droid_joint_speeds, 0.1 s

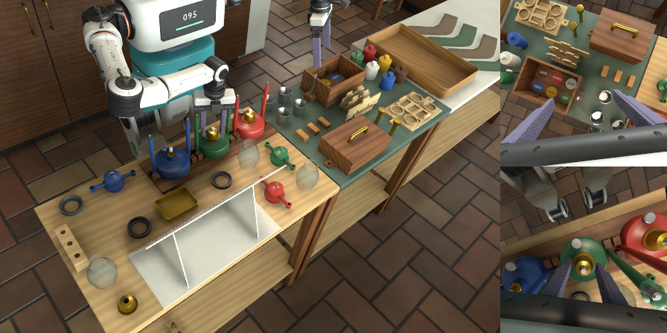R joints 89 20 -100 117 -96 82 -54, 325 -31 76, 0 0 -100, 46 89 0, 51. L joints 113 96 -92 128 -93 101 -120, 345 443 229, 22 13 -97, 50 -87 0, 128. Torso joints 378. Base. Camera 1107 -633 1059, -45 47 -76, 63 77 10

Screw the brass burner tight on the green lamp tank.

[0.03, -0.01, -0.03, 0.00, 0.01, -0.03, -1.58, 0.60, 0.00, 0.00, 0.00, 0.00, 0.00, 0.00, 0.00, 0.00, 0.000, 0.000, 0.000, 0.00]
